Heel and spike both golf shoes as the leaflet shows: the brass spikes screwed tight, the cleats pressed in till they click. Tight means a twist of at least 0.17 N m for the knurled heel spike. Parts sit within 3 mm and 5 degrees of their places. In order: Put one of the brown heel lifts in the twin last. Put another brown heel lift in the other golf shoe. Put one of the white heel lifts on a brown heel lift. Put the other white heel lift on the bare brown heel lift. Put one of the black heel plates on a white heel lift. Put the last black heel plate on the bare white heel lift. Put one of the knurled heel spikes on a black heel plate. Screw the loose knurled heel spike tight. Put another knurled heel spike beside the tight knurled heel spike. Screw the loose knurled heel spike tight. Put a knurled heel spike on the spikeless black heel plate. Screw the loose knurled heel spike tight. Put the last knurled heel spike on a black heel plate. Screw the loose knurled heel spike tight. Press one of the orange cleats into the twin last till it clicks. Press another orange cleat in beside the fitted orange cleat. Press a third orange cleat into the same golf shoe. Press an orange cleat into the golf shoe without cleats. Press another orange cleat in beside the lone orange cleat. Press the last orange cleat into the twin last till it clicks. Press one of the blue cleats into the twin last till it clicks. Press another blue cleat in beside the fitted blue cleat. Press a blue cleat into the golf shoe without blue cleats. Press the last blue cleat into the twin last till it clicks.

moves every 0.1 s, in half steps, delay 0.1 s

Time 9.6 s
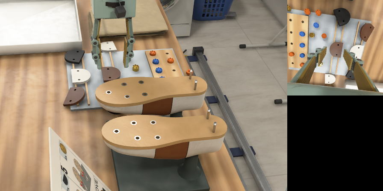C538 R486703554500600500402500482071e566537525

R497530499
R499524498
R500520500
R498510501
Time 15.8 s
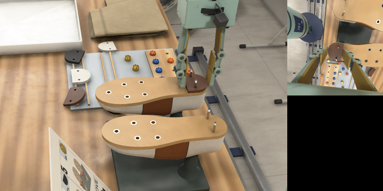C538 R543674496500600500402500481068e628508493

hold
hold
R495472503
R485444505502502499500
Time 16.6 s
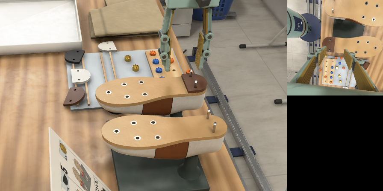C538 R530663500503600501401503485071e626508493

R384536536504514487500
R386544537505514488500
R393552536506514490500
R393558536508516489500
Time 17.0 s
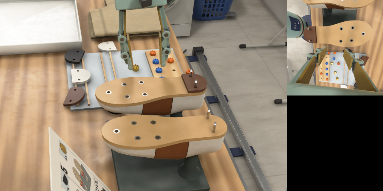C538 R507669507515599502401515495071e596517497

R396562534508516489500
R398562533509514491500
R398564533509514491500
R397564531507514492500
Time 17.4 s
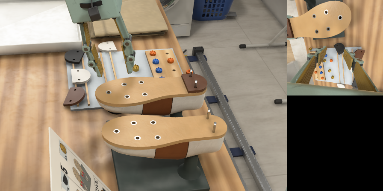C538 R486681514525597504403525507071e567533501

R398564533507512492500
R404560532508510494500
R414556529507508496500
R429554524506506499500
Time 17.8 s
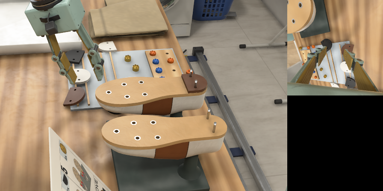C538 R466693520533594505407532516071e543553504

R451546518504504500500
R469540509
R485528505
hold
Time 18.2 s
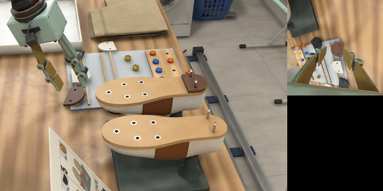C538 R457702523536593506408534519071e530566506

hold
hold
R499506503495504503500
R501512506490506503500
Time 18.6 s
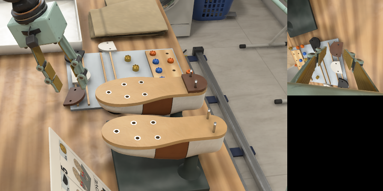C538 R456703523534594506407532519071e530566506

R504518507488506504500
R506522504490504503500
R507524501493504504500
R508526503496502502500
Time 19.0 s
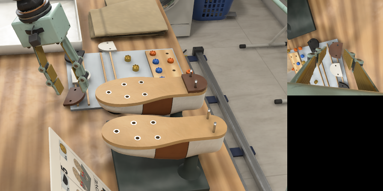C538 R457707525533594499408532521071e530567510

R506520499
R504516498
R504508498
R503504501
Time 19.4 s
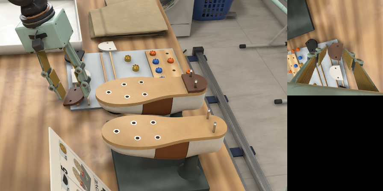C538 R459711525532595498408532521071e530568511

hold
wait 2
R500500500500500500475
hold
hold
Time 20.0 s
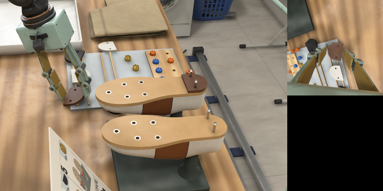C538 R459711525532595498408532521071e530567511

hold
hold
hold
hold
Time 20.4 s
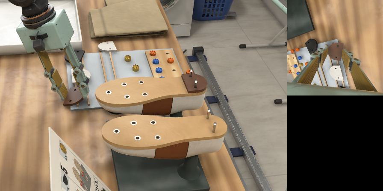C538 R459711525532595498408532521057e530568511

hold
R501472497
R508440494
R526410480499496503500
R544402467498494505500
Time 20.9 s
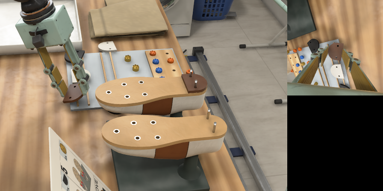C538 R459705524532595498407532521057e532565511

R559398457496492506500
R568398453494492505500
R571400449494490505500
R572402446494488505500
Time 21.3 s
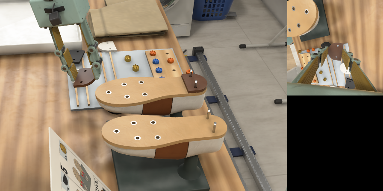C538 R470685516526597498405526515057e550545505

R576414442494488505500
R585432437492488506500
R595458430492488506500
R601478425492486506500
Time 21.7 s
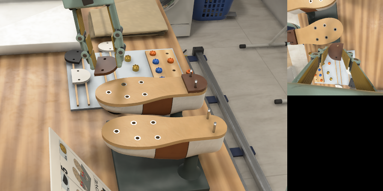C538 R486668504519598496402519506057e574528499

R604490421493486508500
R608490421493488508500
R608490421493488508500
R607490422495488507500
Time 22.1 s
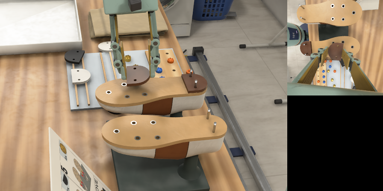C538 R507664489511599495401511496057e597517492

R605490423494488505500
R605492423494488505500
R599492426493490504500
R595492430495492503500
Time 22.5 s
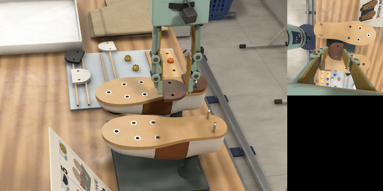C538 R529663473504600494401504487057e621509488

R581496442494494501500
R565502452494496501500
R544510467495496498500
R528514479
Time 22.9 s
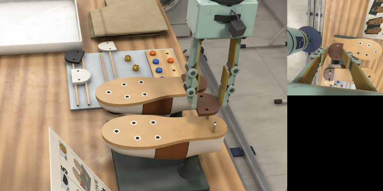C538 R546662460500600493402499483057e638506487

R511514490
hold
hold
hold
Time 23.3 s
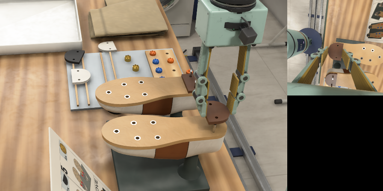C538 R550664458501600491402500481057e638506487

hold
R500502500
R500506500
R500510500
R500510500
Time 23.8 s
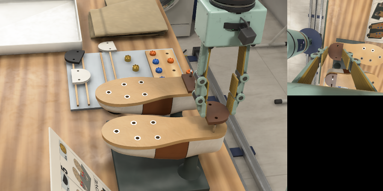C538 R550665458502600491402500481057e638506487

R500510500
R500510500
R500510500
R500510500
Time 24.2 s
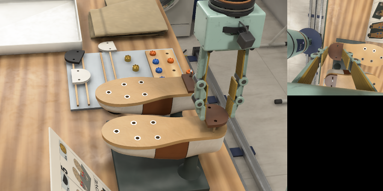C538 R550667458502600491402500481057e636507487

R500510500
R500510500
R500510500
R500510500
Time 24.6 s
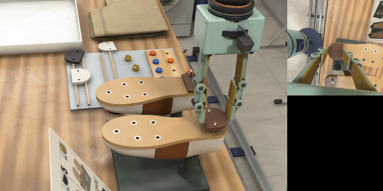C538 R550669458502600491402500481057e634507486

R500510500
R500510500
R500510500
R500510500
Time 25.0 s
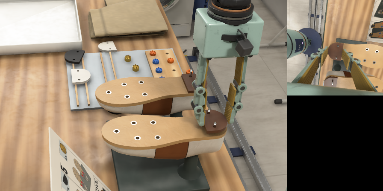C538 R550671458502600491402500481057e633507486

R500510500
R500510500
hold
R500504500
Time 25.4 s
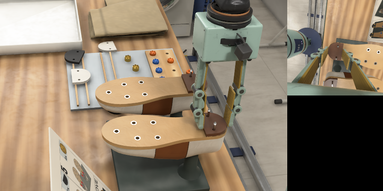C538 R550673458502600491402500481057e631507485

hold
hold
R500500500
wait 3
R500500500500500500514
hold
hold
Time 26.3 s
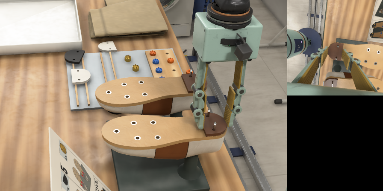C538 R550673458502600491402500481058e631507485

hold
hold
hold
R493474508500502500500
R481452521500506500500
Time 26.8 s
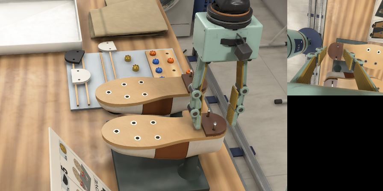C538 R550673458502600491402500482071e631507485

R453456550502516499500
R424484576501524497513
R406502594503532496500
R404506599505538497500
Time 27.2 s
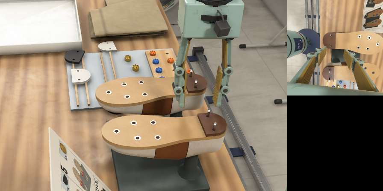C538 R539666469502600490400501494076e631507488

R403508597508544498500
R403508597508548498500
R404508599509550500500
R404508599509552500500
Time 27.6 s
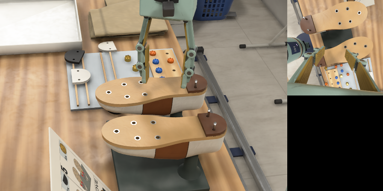C538 R519667489503600491403505525084e613511492

R402510600509554500500
R403512597510556502500
R405522597510556502500
R408536593510554502500
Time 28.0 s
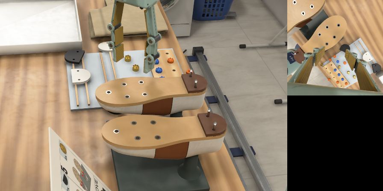C538 R500669509502600494420506560084e596517500

R410554592508552503500
R416566587508552503500
R418572586508550503500
R417574584509546504500
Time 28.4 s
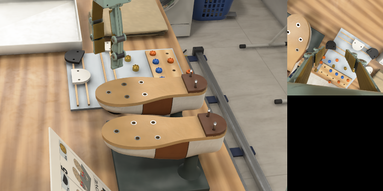C538 R482679527503600496448505585084e577527508

R421572580507540505500
R426566575505534506500
R435562566505528506500
R448556553504520504500
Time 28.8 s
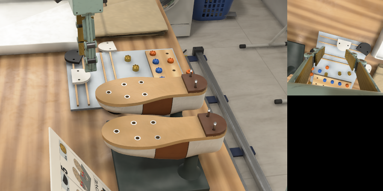C538 R466693543502600498473503596084e560540518

R468546534504514504500
R481538521504508504500
R491522509
hold
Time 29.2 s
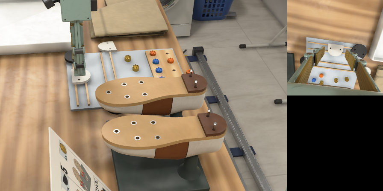C538 R460702549501600499481501598084e551548523

hold
hold
R499512498
R501526497
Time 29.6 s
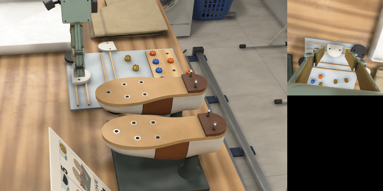C538 R460703550500600500481500598084e551548523

R499534498
R500532500
R500524500
R502518499
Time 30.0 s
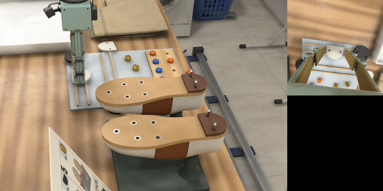C538 R460709549500600500481500598084e548551523

R500512500
hold
hold
R500500500500502500476
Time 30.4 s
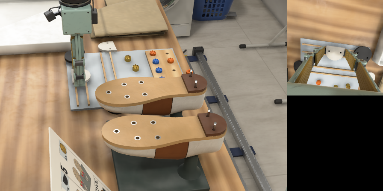C538 R460711549500600500481500598084e547552524

hold
R500502500500500500500
hold
R500500500
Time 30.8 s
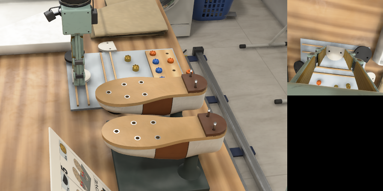C538 R460711549500600500482500598071e547552524

hold
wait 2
R505470497
R513442491
R540418473
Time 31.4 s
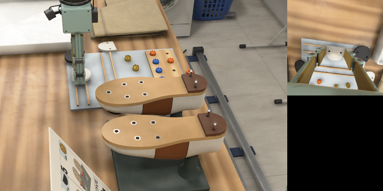C538 R461708549500600500482500598071e548551523

R567422455
R589426440
R596432437
R599436435
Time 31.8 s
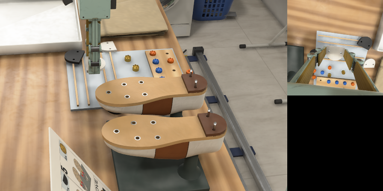C538 R475692539497600501482498598071e564537516

R601436434
R601434434
R599436435
R601438434
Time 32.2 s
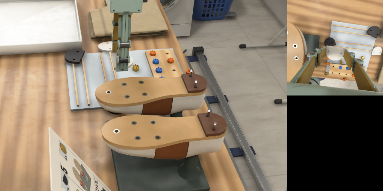C538 R495679526497600501482498598071e585523507

R601442434
R603446433
R605450432
R602460431
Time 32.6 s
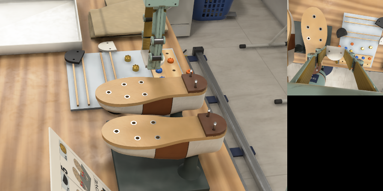C538 R516667512498600501482498598071e609513499

R599470435
R584486445
R571498454
R547512468
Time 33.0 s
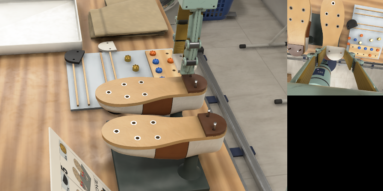C538 R535662499498600502482498598071e630507493

R529518481
R512516492
hold
hold
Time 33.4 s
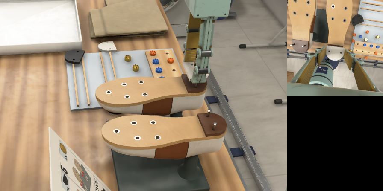C538 R541665496500600500482500598071e634507492

hold
hold
R500502500
R500506500
R500510500
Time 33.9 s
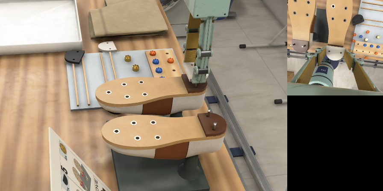C538 R541665496500600500482500598071e633507493

R500510500
R500510500
R500510500
R500512500
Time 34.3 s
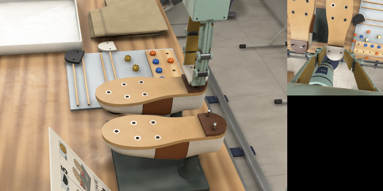C538 R541667496500600500482500598071e631507493

R500510500
R500510500
R500510500
R499510498
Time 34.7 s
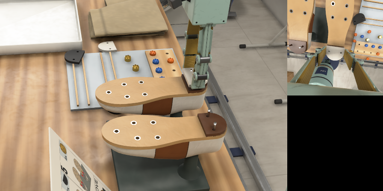C538 R541670496500600500482500598071e630508493

R500510500
R500510500
R500510500
R500506500
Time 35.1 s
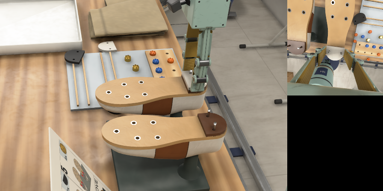C538 R540672496500600500482500598071e628508493

hold
hold
R500500500
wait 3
R500500500500500500513
hold
hold
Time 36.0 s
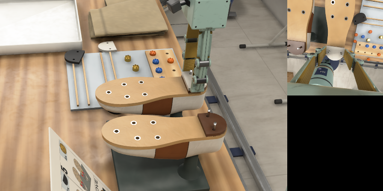C538 R540672496500600500482500598071e628508493

hold
hold
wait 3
R499472503500502500486
R493446513500504500500
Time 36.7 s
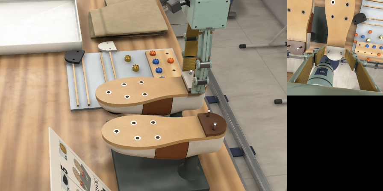C538 R540672496500600500482500598084e628508493

R475446544500512500500
R453474577499522498500
R437508598496532497500
R436530605497538499500
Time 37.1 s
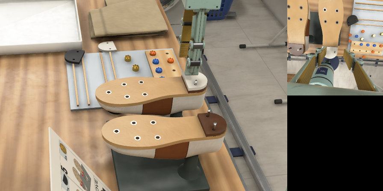C538 R536663504500600499490501600070e630508495

R436544608499542498500
R437546607501546497500
R436546605504548498500
R436548608504550498500
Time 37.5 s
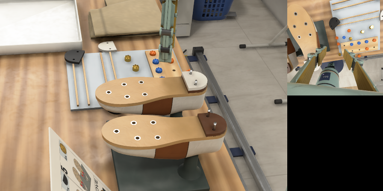C538 R523670525502600494519505598070e610513505

R437546607502552499500
R436546608502554499500
R437546607502554499500
R436548605504552498500
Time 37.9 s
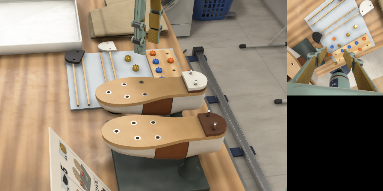C538 R510679547503600492553505584070e592521518

R437548607504550498500
R435546606502550499500
R436546608502548499500
R436546605501544497500
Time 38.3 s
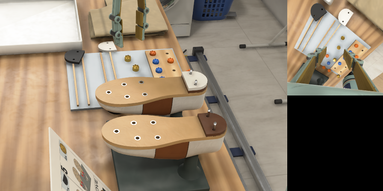C538 R497688568504599490580503560070e577533534

R441546601504538498500
R444544595504532498500
R453538580503526501500
R460538567503520501500
